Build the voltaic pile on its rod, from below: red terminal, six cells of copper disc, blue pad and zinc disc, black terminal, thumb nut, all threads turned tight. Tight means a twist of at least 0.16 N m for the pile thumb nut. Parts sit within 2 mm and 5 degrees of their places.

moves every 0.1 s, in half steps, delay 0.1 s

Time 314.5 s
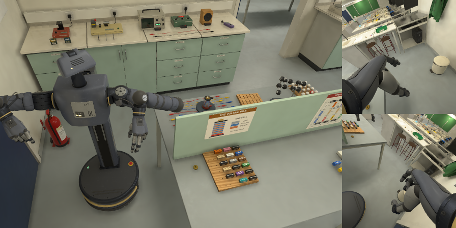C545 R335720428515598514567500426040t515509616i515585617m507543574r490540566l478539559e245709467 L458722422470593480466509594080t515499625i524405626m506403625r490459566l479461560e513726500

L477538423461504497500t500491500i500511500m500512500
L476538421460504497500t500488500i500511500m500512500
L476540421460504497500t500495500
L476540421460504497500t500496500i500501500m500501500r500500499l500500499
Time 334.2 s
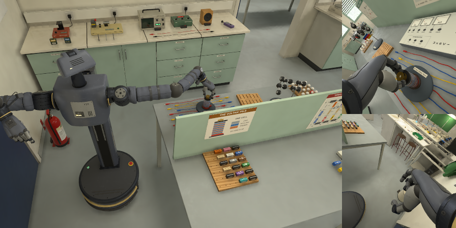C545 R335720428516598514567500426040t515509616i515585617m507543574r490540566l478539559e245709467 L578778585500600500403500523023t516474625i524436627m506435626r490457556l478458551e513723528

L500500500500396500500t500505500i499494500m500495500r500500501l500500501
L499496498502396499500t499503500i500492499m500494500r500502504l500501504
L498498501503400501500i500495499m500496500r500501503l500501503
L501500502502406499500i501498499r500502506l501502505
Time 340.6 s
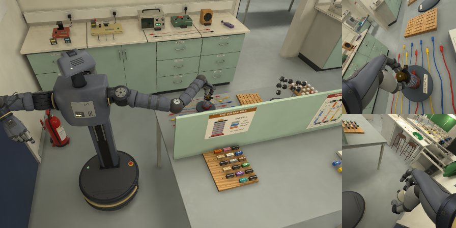C545 R335720428515598513567500426040t515509616i515585617m507543574r490540566l478539559e245709467 L578778585500600499437499423035t515479625i523429626m506429625r490461563l479461556e513734505

L500502500501410502500t500493500i500507500m500505500
L499500503501408502500t500493500
L499498503500430500500i500507500m500505500
L499496503502466499500t500499499i500502499m500505500
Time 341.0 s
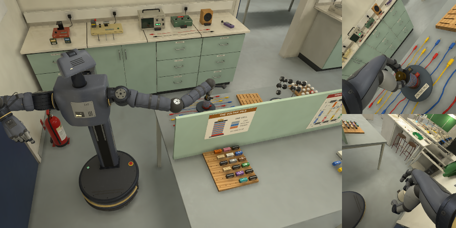C545 R335720427515598514567500426040t515509616i515585617m507543574r490540566l478539559e245709467 L578779585500600500497500400025t515474625i523434626m506433625r490460566l479461560e514734510

L500500500500514500500m500505500
L499500498498560501500t501492498i500504499m500501499
L499498498498584501500t501484496i499507498m500503498r500500498l500500498
L499498498502588499500t501479495i499510498m500506497r500500497l501500497
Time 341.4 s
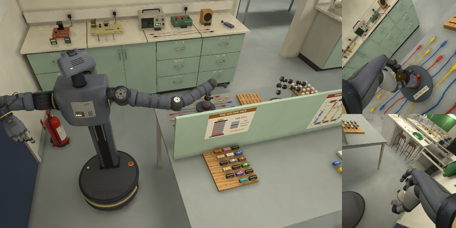C545 R335720428515598514567500426040t515509616i515585617m507543574r490540566l478539559e245709467 L579778585500600499492499400023t516474625i524436625m506436626r490460566l479461560e513734509

L498498501502588499500i498511497m500508497
L498498501500588500500t500481495r500500497l501499497e502488503
L499498503500588500500r500500497
L499498503500592500500l500500498
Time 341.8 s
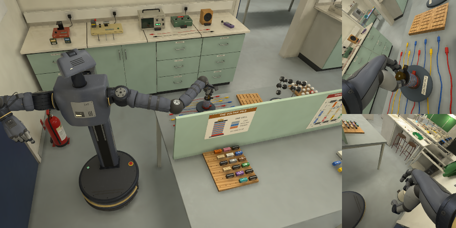C545 R335720427515598514567500426040t515509616i515585617m507543574r490540566l478539559e245709467 L578778584499600500434499425021t516472625i524437626m506435625r490460563l479461557e513733505

L499498503499598498500r500500497l500500498
L499498503499604498500
L499498503499608498500r500500497l500499498
L500498504499588498500t500489497i499506498m500504498r500500499l500500499
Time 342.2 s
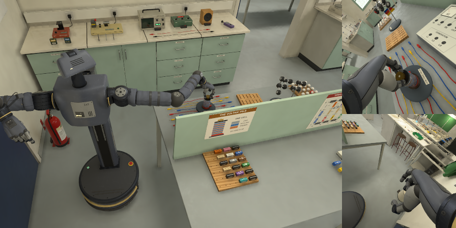C545 R335720427515598514567500426040t515509616i515585617m507543574r490540566l478539559e245709467 L578778584499600500401499486021t515472625i524437626m506436625r491460560l479460554e514727517

L500498504499548498500t500499500i500501500m500501500r500500501l500500501
L501498502500494500500t499501500i500499500m500498500
L501498502500440500500t498502500i500498500m500497500
L500500500498406501500t499503500i499497500m500496500
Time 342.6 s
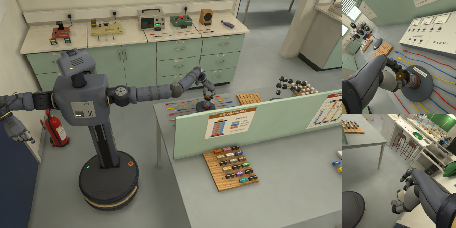C545 R335720428515598514567500426040t515509616i515585617m507543574r490540566l478539559e245709467 L578778585500600500402500522023t517474625i524436626m506435625r491460560l479460554e513723528

L499500498500396500500t499505499i499493499m500493500r500500502l500500501
L499500498500398500500i499493499m500496500r500500503l500500502e498540419
L500500500500404500500t500502500i500495500r499500504l500500503
L500500500501408502500i500499500
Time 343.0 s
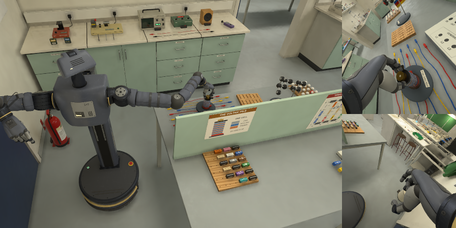C545 R335720427515598514567500426040t515509616i515585617m507543574r490540566l478539559e245710467 L578778585500600500412500452034t515478625i523430625m506429625r491460562l478460555e514731509

L502500499501412502500t500499500r500500502
L502500499501414502500r500500502l500500502
L500500500501414502500t500493500i500505500m500505500l501501502
L500502500501410502500t500494500
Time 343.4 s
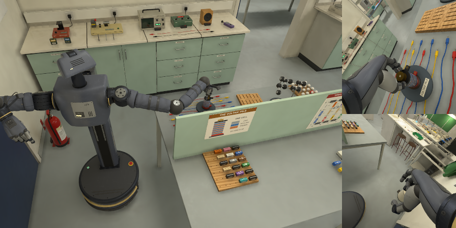C545 R335720427515598514567500426040t515509616i515585617m507543574r490540566l478539559e245710467 L578778585500600499459500409035t515478625i523428625m506429625r490460565l478460558e513735504

L501500502500418500500i500505500m500505500
L501498502502452499500t500495500i500505500m500505500
L498498501500494500500t500499500i500505500m500501500
L499500498498544501500i500505500
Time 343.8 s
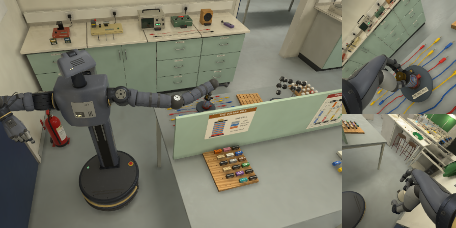C545 R335720428515598514567500426040t515509616i515585617m507543574r490540566l478539559e245710467 L578778585500600500511500401025t515474625i523434625m506434626r490460566l479461559e514732514

L501500497498578501500t500493498i500502499m500503499
L499498498502588499500t500486496i499504498m500507497r500499498l500500498
L498498501501588497500t500481494i499507497m500509496r500500497
L499498503501588497500i499508498m500509497l501500497
